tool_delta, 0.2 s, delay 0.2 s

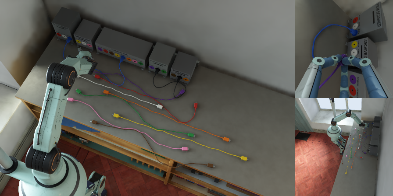R -394 1608 1066, -34 62 71, 63 -41 66, 7, tips 0 -14 145, 3 2 139, -13 10 145. Base. Camera 2512, 0 90 43, 100 0 0

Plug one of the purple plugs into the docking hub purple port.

R482513486475487522493t499518489i498499500m519478482
